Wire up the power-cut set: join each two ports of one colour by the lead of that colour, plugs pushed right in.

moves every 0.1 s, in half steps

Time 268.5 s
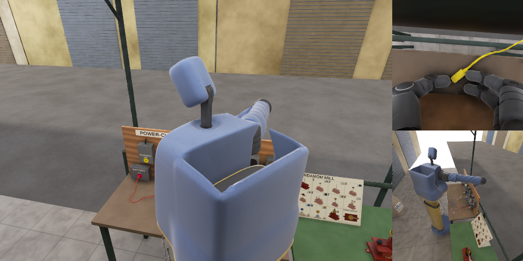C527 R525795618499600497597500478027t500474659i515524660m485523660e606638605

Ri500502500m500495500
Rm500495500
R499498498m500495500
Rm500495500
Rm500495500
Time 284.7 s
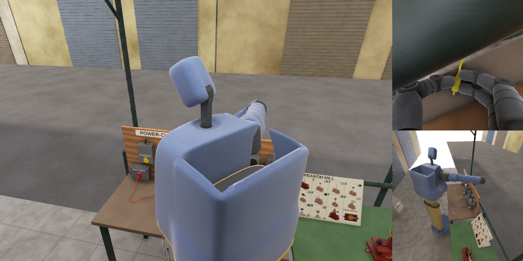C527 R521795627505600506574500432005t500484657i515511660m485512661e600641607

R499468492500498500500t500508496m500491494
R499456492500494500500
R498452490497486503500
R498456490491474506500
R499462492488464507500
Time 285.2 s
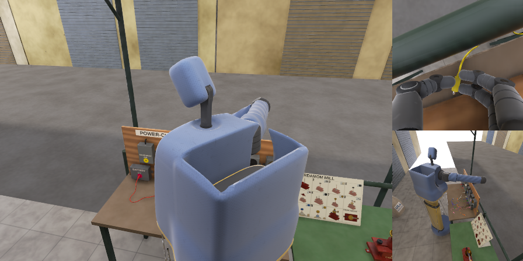C527 R521785625503600504581500441005t500484658i515511660m485512660e606636606

R497470493488466507500
R500480494490474506500
R499488496493486503500
hold
hold
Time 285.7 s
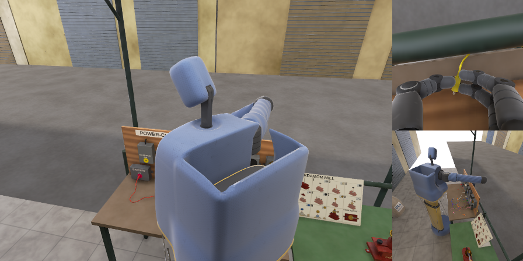C527 R521781624498600497591500458005t500484658i515511660m485512660e608634605

hold
R500470496500492500500e503482501
R500440496500486500500
R500414496494486502500
R504402494485490506500
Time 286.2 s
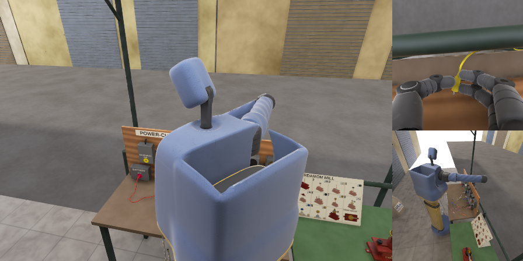C527 R521770624498600495594501465005t500484658i515511660m485512660e612628604

R507390491473496509500
R511380489463504510500e534466482
R511376489460508514500e534466482
R512376491462512513500
R515378490464514512500
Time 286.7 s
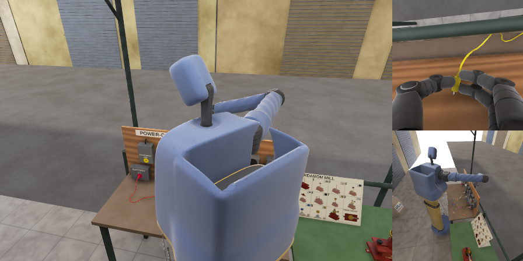C527 R523739621486594468593501462005t500484658i515512660m485512660e623619598

R516378491465518514500
R519376493467520515500
R521376494471522514500
R525376492474524515500
R525378492474528515500
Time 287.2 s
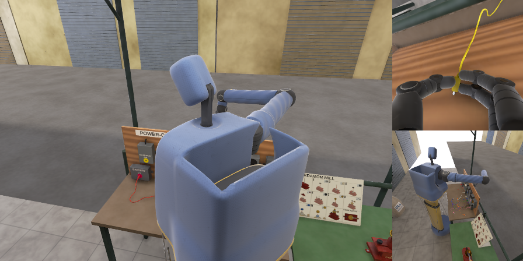C527 R528707620466579450583501445005t500484658i515511660m485512660e637616589

R527380491476528516500
R530380490478530515500
R532380489481532516500
R533380487483532516500
R535380486487532516500e570522427
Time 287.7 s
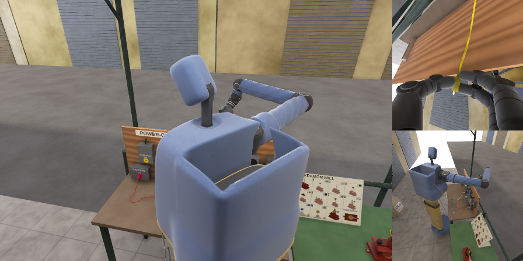C527 R536675618441564450565500424005t500484658i515511660m485512660e656618572

R536380488489534515500e566530422
R538382487489534515500e561536420
R536376488490532517500e555538427
R535378486491530516500
R535380486491526516500
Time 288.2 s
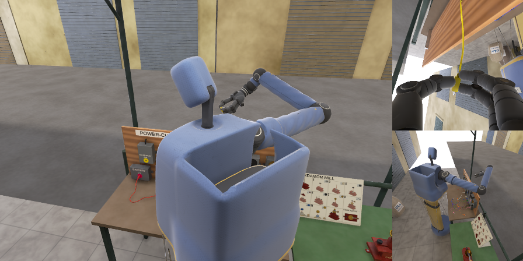C527 R546643615421551467539501408005t500484658i515511660m485512660e672627552

R533382487493522516500e530520445
R532386487494520513500e525512460
R532384487496518512500e517514472
R532380487496516512500e509514486
R532380487496512512500e502508495
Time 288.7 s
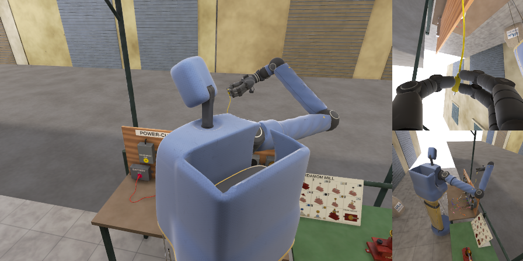C527 R555611613411541480522500402005t500484658i515511660m485512660e677632543

R532380487496512512500e498508501
R530380488499512513500
R530380488499512513500
R531380486498512512500
R531380486498512512500t500507497i500491495m500490495e492488518
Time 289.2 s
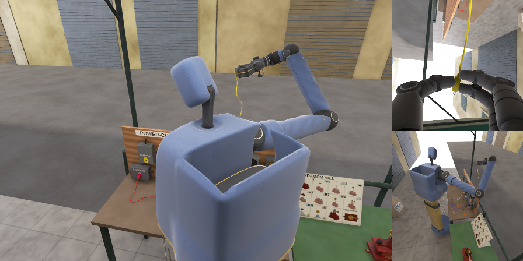C527 R564580611405531490510500401005t500484658i515511660m485512660e676631545

R530380488500512511500e487486520
R530380488501512513500e489480526
R529380486501512513500e485478527
R531384486500512511500e484472526
R525404486499510509500e493470514
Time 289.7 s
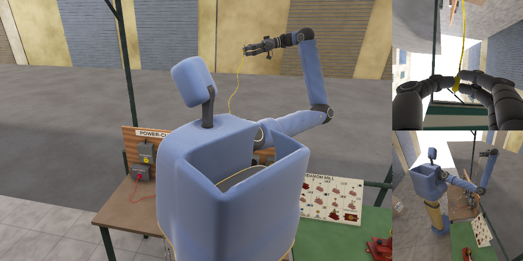C527 R573548609402521501499500400005t500484658i515511660m485511661e671625553

R515430490501508508500e497482503
R507458491e501492497
hold
R499496496
hold
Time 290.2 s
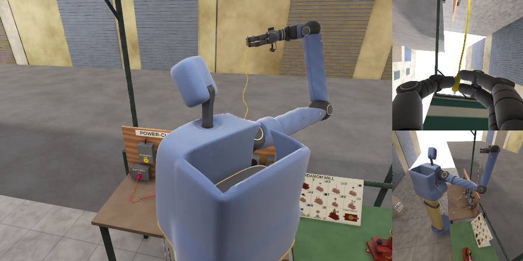C527 R575538608402517505495500400005t500484658i515511660m485511661e671621554

hold
hold
R499496492
R498496490
hold
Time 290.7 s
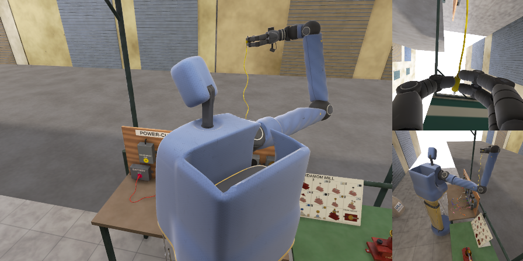C527 R575538608402517505495500400005t500484658i515511660m485511661e671621554

hold
hold
hold
hold
hold
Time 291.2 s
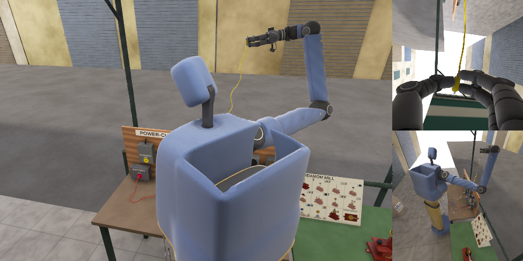C527 R575538608402517505495500400005t500484658i515511660m485511661e671621554

hold
hold
hold
hold
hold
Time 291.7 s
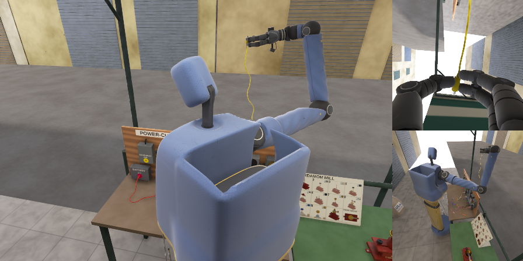C527 R575538608402517505495500400005t500484658i515511660m485512661e671621554

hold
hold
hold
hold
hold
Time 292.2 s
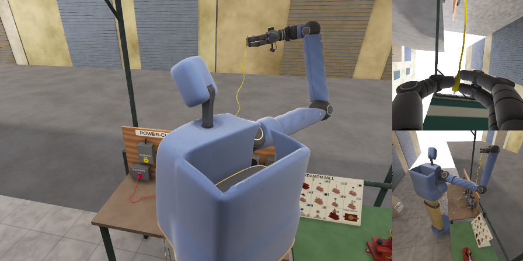C527 R575538608402517505495500400005t500484658i515511660m485512661e671621554

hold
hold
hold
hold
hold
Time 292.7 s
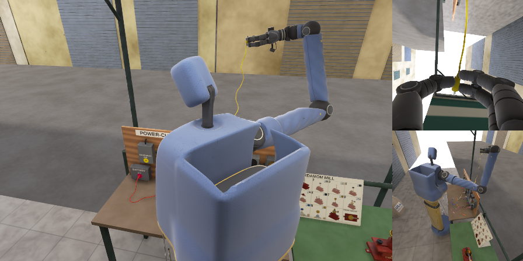C527 R575538608402517505495500400005t500484658i515511660m485512661e671621554

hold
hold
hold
Rm500490493
hold
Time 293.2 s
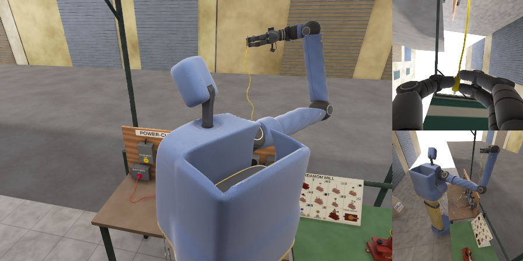C527 R575538608402517505495500400005t500484658i515511660m485512661e671621554

hold
hold
hold
hold
hold
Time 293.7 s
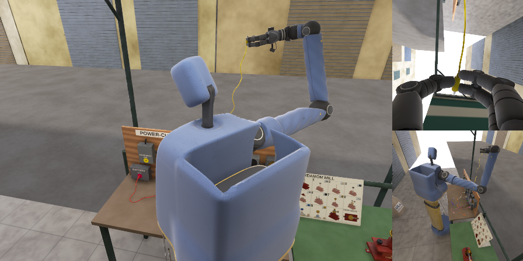C527 R575538608402517505495500400005t500484658i515511660m485511660e671621554

hold
hold
hold
hold
B501503498
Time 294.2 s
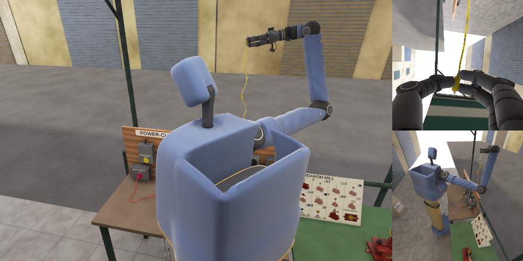C527 R575538608402517505495500400005t500484658i515511660m485511660e671621554

B502509494
B503516489
B505523484
B507529480
B508535476
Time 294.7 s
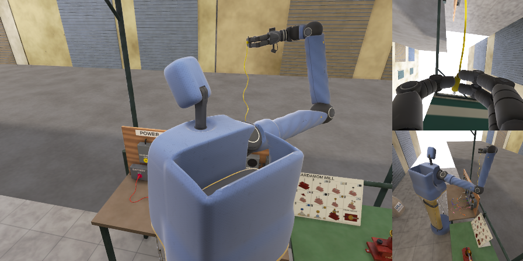C527 R574538601402517509491501400005t500484658i515511660m485511660e667621543

B510541472
B511547468
B513551464
B514556461
B515560459
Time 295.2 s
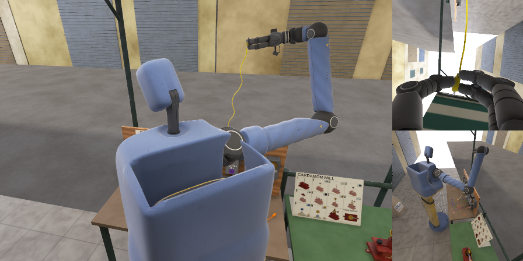C527 R571538585404517520480500402005t500484658i515511660m485511660e656621514

B516563457
B517566454
B517568452
B518570452
B518570452
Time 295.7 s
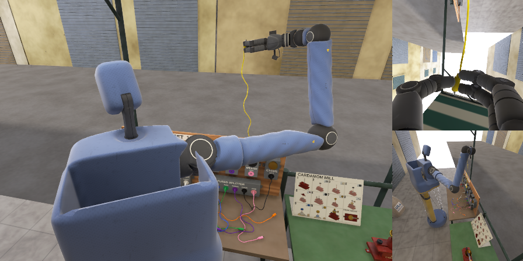C527 R562538559409517538462501408005t500484658i515511660m485511660e634621476

B518571451
B518570451
B518570452
B517568453
B517566454
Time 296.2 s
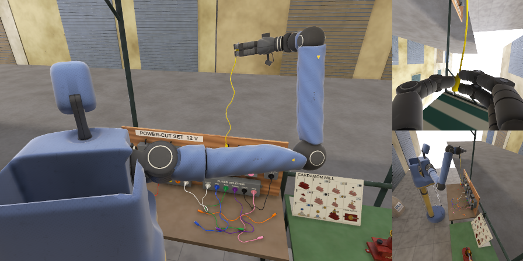C527 R549538535417517554446500416005t500484658i515511660m485511660e604621440

B516563456
B515560459
B514556462
B513551464
B511545468
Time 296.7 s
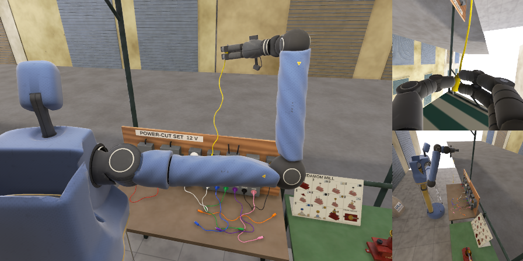C527 R534538518427517566433501425005t500484658i515511660m485511660e575621416

B510540472
B508535476
B507529480
B505523485
B504516489
